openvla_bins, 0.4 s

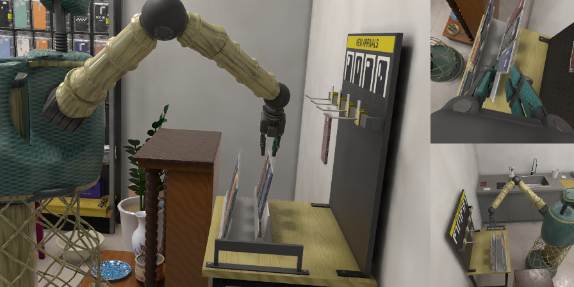R 190 15 1642, -3 73 69, 100 9 -5, 26. Base. Camera 717, 5 -97 -23

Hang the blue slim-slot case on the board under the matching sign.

149 159 152 130 122 155 59 128 128 128
